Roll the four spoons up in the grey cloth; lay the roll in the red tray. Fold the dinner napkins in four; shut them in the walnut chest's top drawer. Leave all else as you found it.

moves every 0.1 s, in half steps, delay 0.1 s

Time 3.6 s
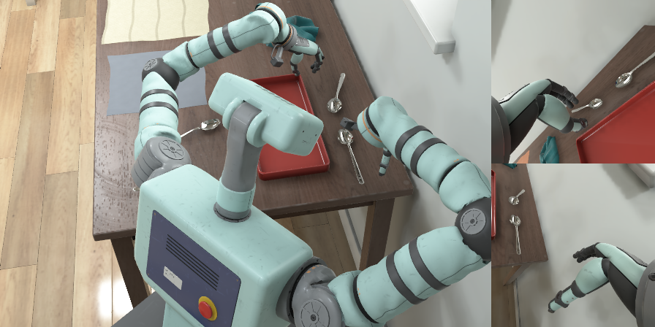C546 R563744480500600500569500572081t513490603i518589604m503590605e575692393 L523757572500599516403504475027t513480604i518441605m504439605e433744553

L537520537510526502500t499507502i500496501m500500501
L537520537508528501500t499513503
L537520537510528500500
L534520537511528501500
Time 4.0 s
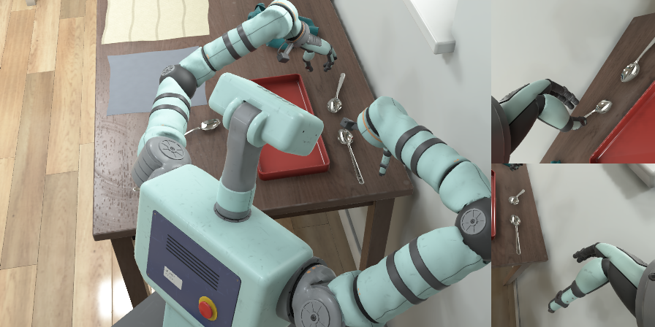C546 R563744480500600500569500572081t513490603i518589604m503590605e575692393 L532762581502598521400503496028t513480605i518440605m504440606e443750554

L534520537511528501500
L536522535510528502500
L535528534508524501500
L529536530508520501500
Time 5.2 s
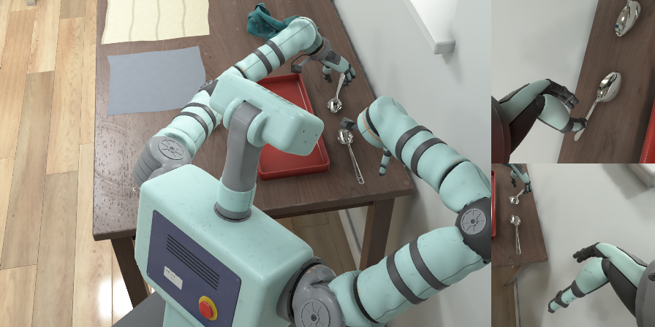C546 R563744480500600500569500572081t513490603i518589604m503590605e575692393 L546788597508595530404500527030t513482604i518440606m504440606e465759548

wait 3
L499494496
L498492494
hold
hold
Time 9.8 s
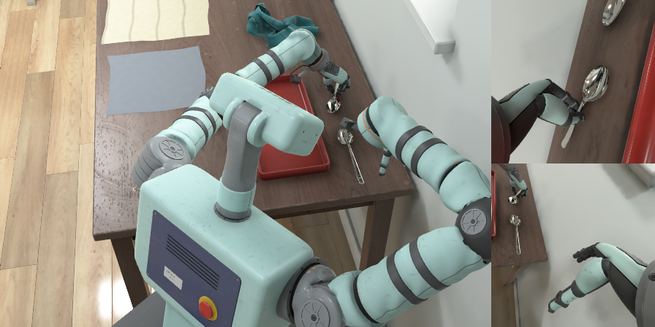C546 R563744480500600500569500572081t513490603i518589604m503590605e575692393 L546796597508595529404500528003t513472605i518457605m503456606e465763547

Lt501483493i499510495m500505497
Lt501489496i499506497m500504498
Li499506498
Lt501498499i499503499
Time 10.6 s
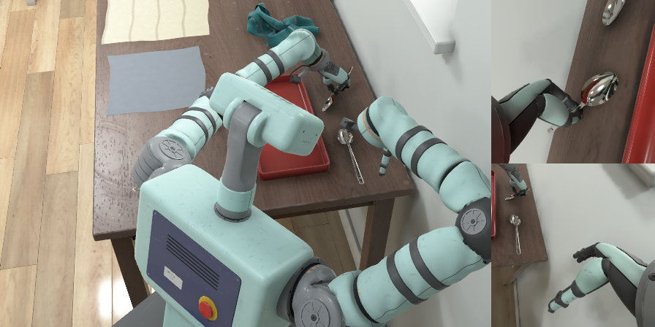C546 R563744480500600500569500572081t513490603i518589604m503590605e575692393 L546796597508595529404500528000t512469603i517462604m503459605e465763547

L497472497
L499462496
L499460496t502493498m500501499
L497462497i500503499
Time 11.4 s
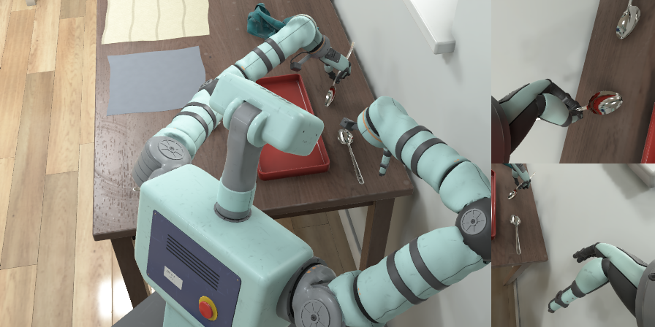C546 R563744480500600500569500572081t513490603i518589604m503590605e575692393 L546785597508595529404500528000t512467604i518461605m503460605e465758548

Lt502492498
hold
Lm501502499
L497500497i499506497
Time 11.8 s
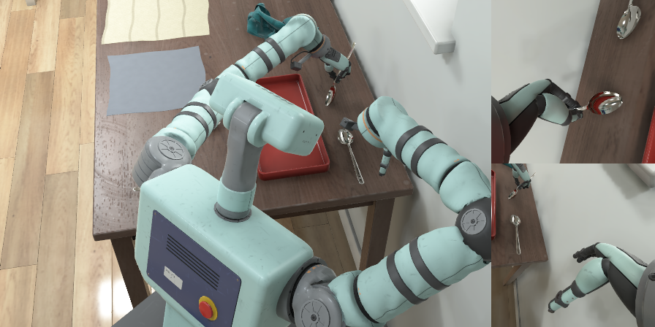C546 R563744480500600500569500572081t513490603i518589604m503590605e575692393 L546785597508595529404500528000t512467604i518460605m503461605e466758548

L497504497t501493498i499506498
L497510497
L497514497
L497518497
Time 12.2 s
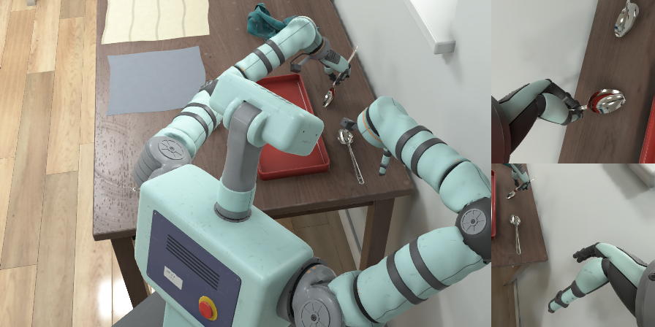C546 R563744480500600500569500572081t513490603i518589604m503590605e575692393 L546788597508595530404500528000t512466604i519460605m504461605e465759548

L499520496
L499520496t501492497
L497520497i498506497
L499518498
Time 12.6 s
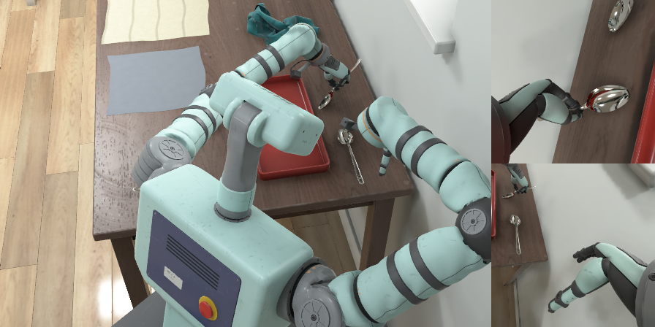C546 R563744480500600500569500572081t513490603i518589604m503590605e575692393 L546793597508595529404500528000t512466604i519460605m504461605e465761548

L499516498t502492497i498507497m500503499
L497510497i499504498m500501499
L497504497t502493498i499506498m500502499
L497500497
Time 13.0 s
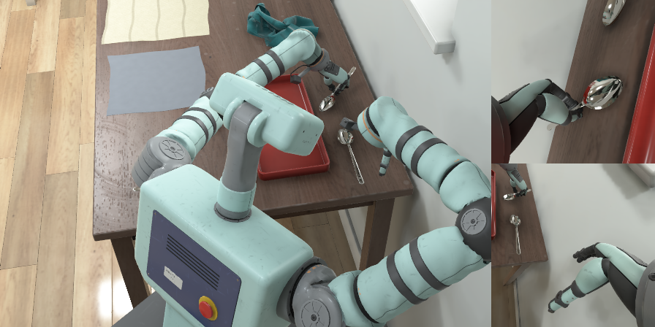C546 R563744480500600500569500572081t513490603i518589604m503590605e575692393 L546797597508595530404500528000t512466604i517460605m504460605e465763547

Li500504498m500501499
Li500507497m500502499
hold
Lt501494498i499506498
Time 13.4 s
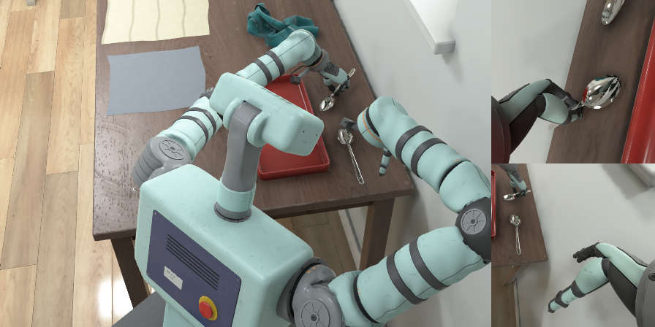C546 R563744480500600500569500572081t513490603i518589604m503590605e575692393 L546797597508595529404500528000t512466604i519460605m504460605e465764547

Lt501499499i499500500m500497500
Lt501509500i500490501m500491500
Lt501515501i500481501m500481501
Lt501514501m500484501
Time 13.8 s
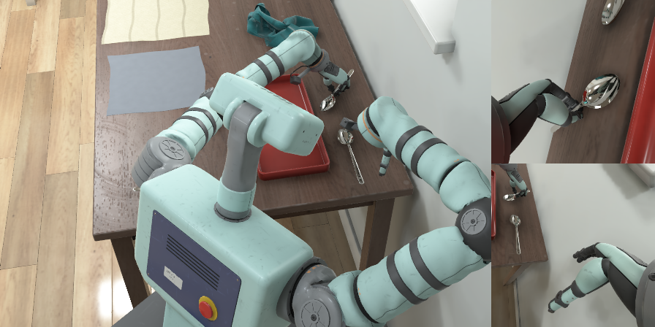C546 R563744480500600500569500572081t513490603i518589604m503590605e575692393 L546797597508595529404500528001t512470604i518457606m504455605e465764547

Li499486499m500487500
Lm500494500
Li499497500
hold
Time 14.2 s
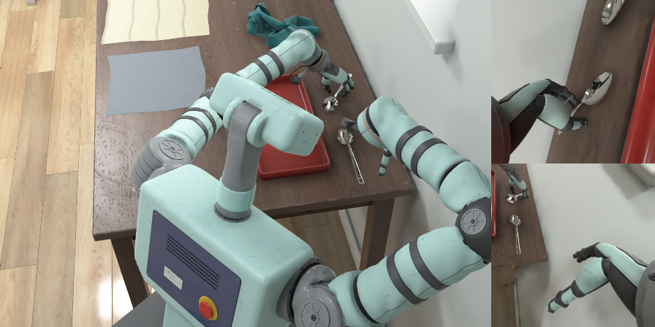C546 R563744480500600500569500572081t513490603i518589604m503590605e575692393 L546797597508595529404500528029t513481605i518440605m504440605e465764547

hold
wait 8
L499496496497502500500
L499494496494504502500
L497492497490508503500
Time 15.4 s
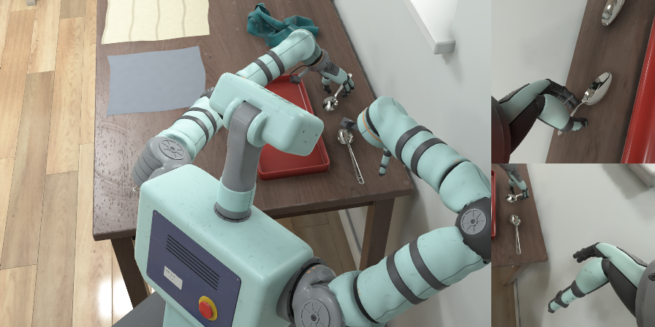C546 R563744480500600500569500572081t513490603i518589604m503590605e575692393 L546797597509596528404500529030t513482605i517439606m504439606e466763547

L498490494487510506500
L498490494485510507500
L498490494485510504500
L497492493490506503500
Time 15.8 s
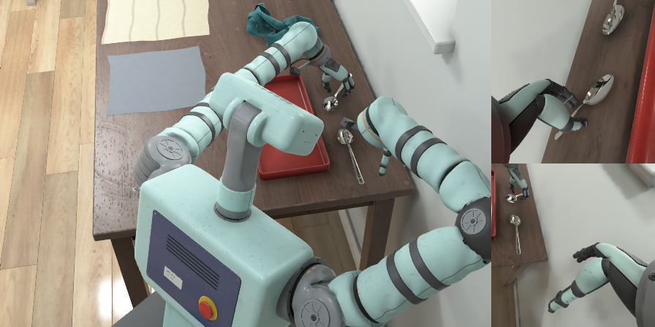C546 R563744480500600500569500572081t513490603i518589604m503590605e575692393 L546796597506598517407500536030t513482605i517439606m504439606e474757545

L495494491495504504500e556438471
L492494491e538458480
Le511488491
hold
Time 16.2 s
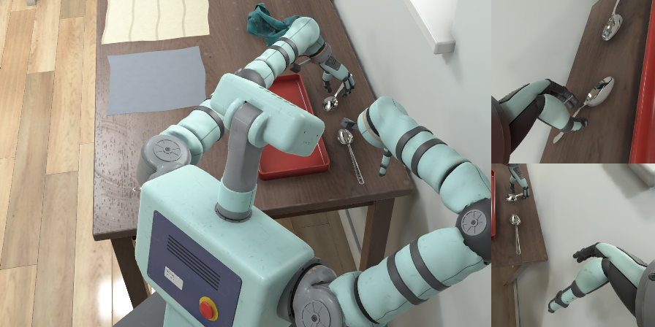C546 R563744480500600500569500572081t513490603i518589604m503590605e576693393 L546795596506599513408500539030t513482605i517439606m504439606e485744541

hold
hold
hold
Lt500493500i500506500m500506500
hold
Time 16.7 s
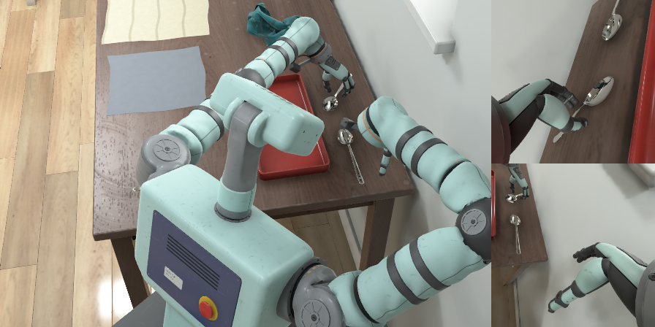C546 R563744480500600500569500572081t513490603i518589604m503590605e575692393 L546795596505599513408500539030t513482605i517439606m504439606e485744540

Li500507500m500506500
Lt500494500i500507500m500506500
Lt500495500i500507500m500506500
Lt500495500i500507500m500506500
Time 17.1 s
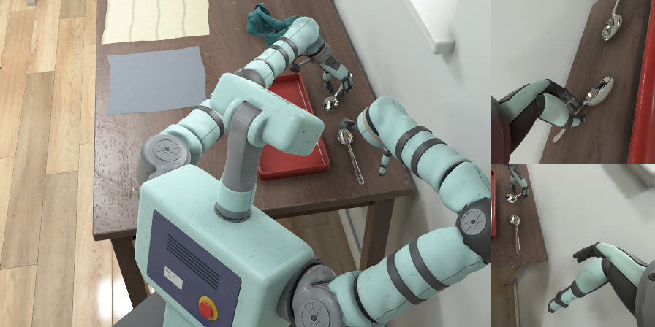C546 R563744480500600500569500572081t513490603i518589604m503590605e575692393 L546795596505599513408500539014t513474605i517448606m504447606e485744540

Lt500494499i500507499m500506499
Lt500494500i500507500m500506500
Li500506500m500506500
Lt500497499i500503499m500501499
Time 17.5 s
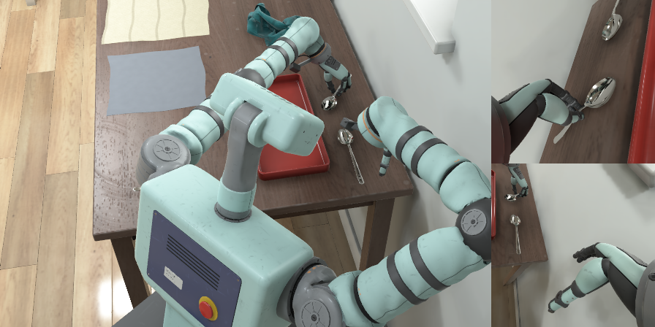C546 R563744480500600500569500572081t513490603i518589604m503590605e575692393 L546795596505599513408500539003t513469605i518454606m503453606e485744540

Lt501492496i500505497m500501498
Lt501486494i499507496m500502497
Lt502484493m500503498
Lt502484495i499509496m500504499
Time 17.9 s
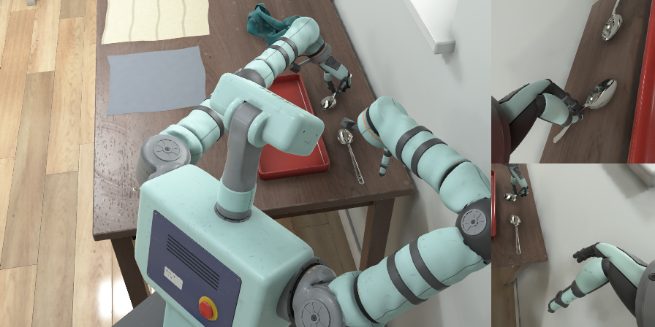C546 R563744480500600500569500572081t513490603i518589604m503590605e575692393 L546795596505599513408500539001t513468604i518455606m503454604e485744540

Lt502486496
Li499512495
hold
hold
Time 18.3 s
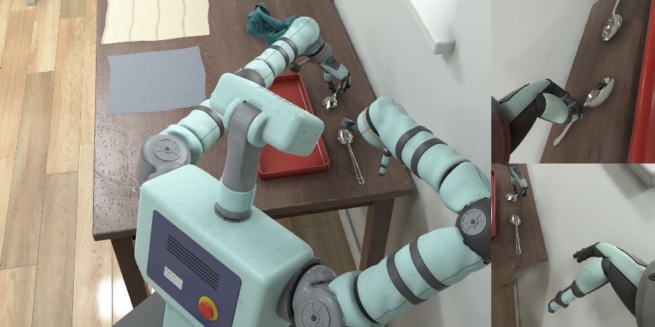C546 R563744480500600500569500572081t513490603i518589604m503590605e575692393 L546795596505599513408500539000t513467605i517455606m503455605e485744540

hold
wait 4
L496492495502498499500e471534515
L494486492e446562528
L484480490502498499500t501488495i501509496e444556527
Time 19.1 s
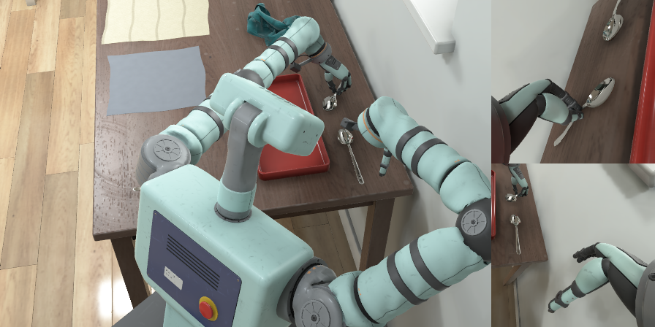C546 R563744479500600500569500572081t513490603i518589604m503590605e575692393 L546795596505599514408500538000t513467605i516456605m503456605e482747542

L484472490503498497500t502489495i501508497m500502499e457534517
L484458490506498498500
L483452488506496498500
L487468490t502490496
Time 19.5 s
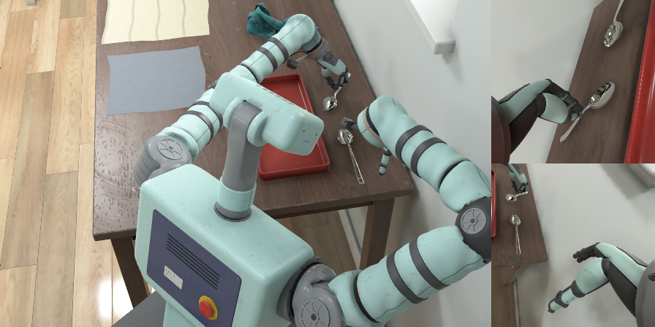C546 R563744480500600500569500572081t513490603i518589604m503590605e575692393 L544789595506598517407499537000t512463603i518457605m503458604e471756547

hold
hold
Lt502491497
Lt501499500i499503499m500499501
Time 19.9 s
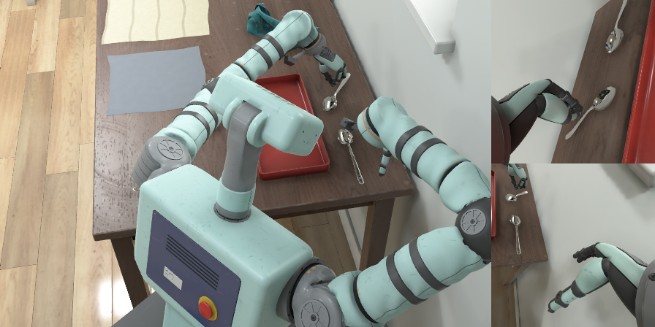C546 R563744480500600500569500572081t513490603i518589604m503590605e575692393 L542785594506598518407499536000t512463603i518458605m503458604e467757548

Lt501500500i500501500
L498496488500498500500t500502500i500498500m500496501
L499494480500494500500t500509500i501491501m500490501
L501492463498488501500t500515501i501484501m500486501
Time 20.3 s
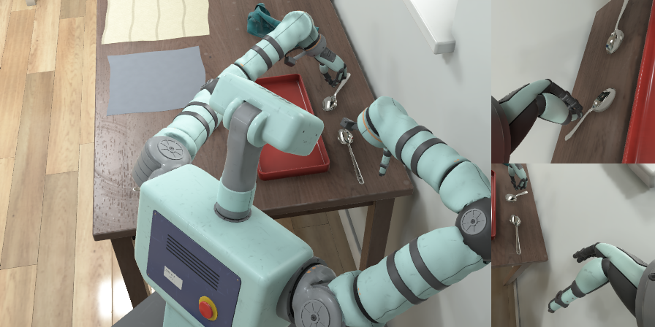C546 R563744480500600500569500572081t513490603i518589604m503590605e575692393 L542785593506598518406499534000t512466604i518456605m503456605e467757548

L502492445497484500500t500516500i500484500m500485500
L504490428496478498500t500510500i499490499
L507488415494474499500
L508490411494474499500
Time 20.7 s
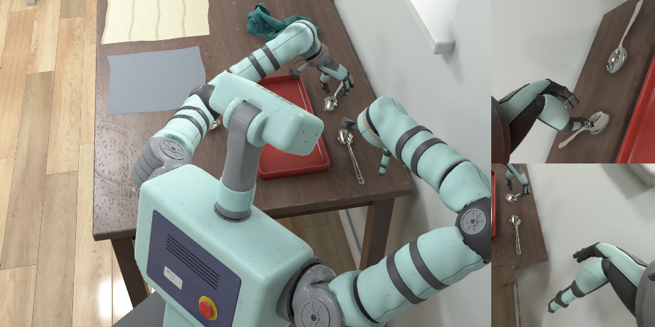C546 R563744480500600500569500572081t513490603i518589604m503590605e575692393 L543784580504599517402500520028t512481604i518441605m503440605e459763549

L508492411494474499500
L510496410493476501500
L513500410496478501500
L514502412496478501500
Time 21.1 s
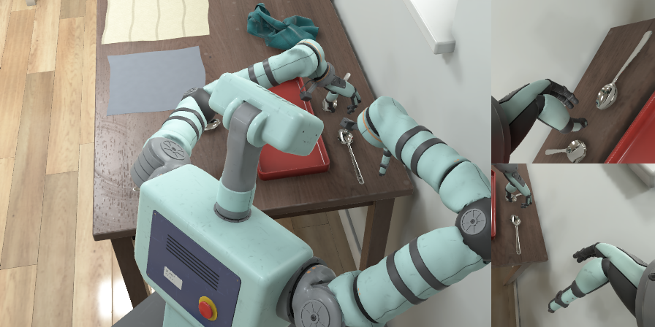C546 R563744480500600500569500572081t513490603i518589604m503590605e575692393 L546783561500599514400500501030t512482604i518440605m503439605e454765549

L514504415494480499500
L511510424496484498500
L510514438497486500500
L507518458497490500500
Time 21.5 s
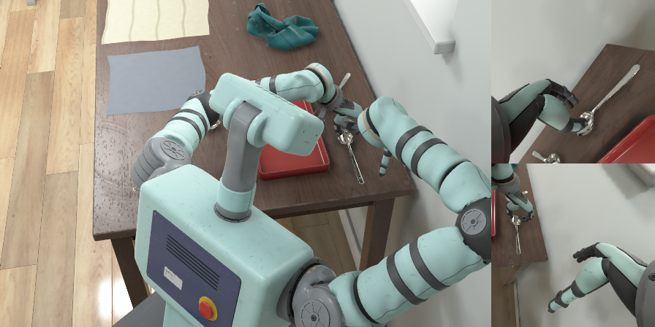C546 R563744480500600500569500572081t513490603i518589604m503590605e575692393 L549786543499599512401500487030t512482604i518440605m503439605e457766549

L504522473
L500520487500498500500
L499512496
L499506498
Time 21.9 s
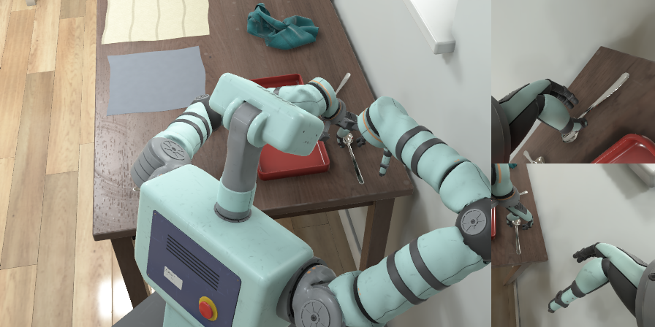C546 R563744480500600500569500572081t513490603i518589604m503590605e575692393 L550791538498599511401500483030t512482604i518440605m503439605e459769547

hold
hold
L497500500
L497504500
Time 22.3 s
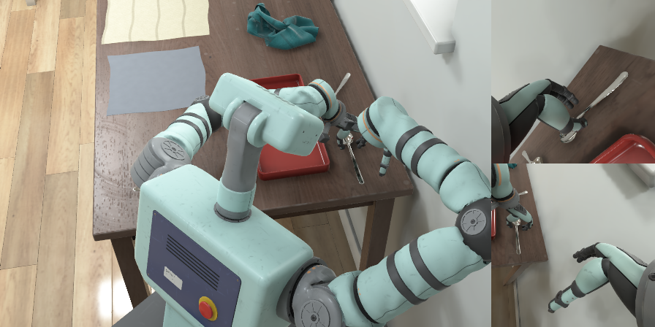C546 R563744480500600500569500572081t513490603i518589604m503590605e575692393 L550792538498599511401500483030t512482604i518440605m503439605e459770547

L500510500
L500514500
L497512500
L497508500
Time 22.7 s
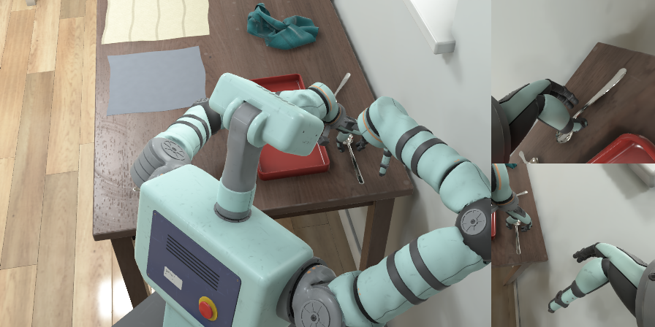C546 R563744480500600500569500572081t513490603i518589604m503590605e575692393 L550795539498599511401500483030t512482604i518440605m503439605e458771546

L499502498
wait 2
Lt500498500i500502500m500502500
Lt500495500i500504500m500504500
Lm500504500
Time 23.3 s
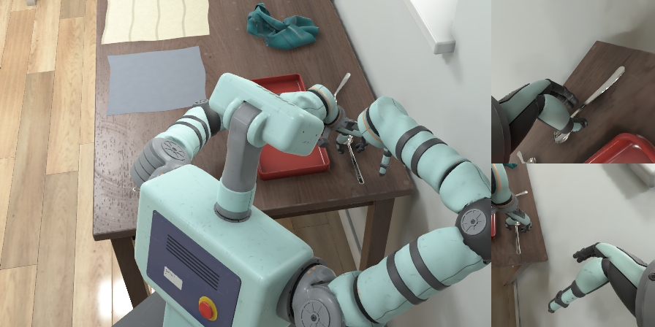C546 R563744480500600500569500572081t513490603i518589604m503590605e575692393 L550796539498599511401500483029t512482604i518440605m503439605e458772546

Lt500496500i500504500m500504500
Lt500497500i500504500m500504500
Lt500497500i500504500m500504500
Lt500497500i500504500m500504500
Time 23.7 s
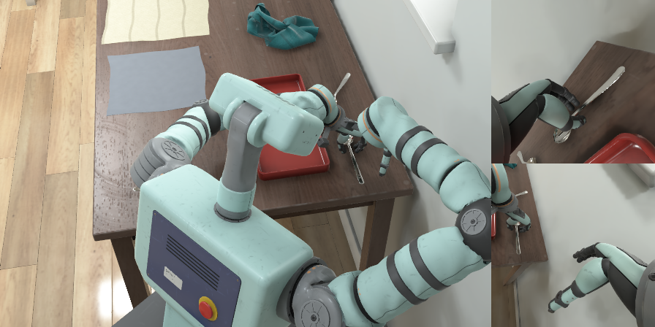C546 R563744480500600500569500572081t513490603i518589604m503590605e575692393 L550796539498599511401500483019t513477604i518445605m503444605e458772546

Lt500497500i500504500m500504500
Lt500497500i500504500m500504500
Lt500497500i500504500m500504500
Lt500496500i500505500m500505500
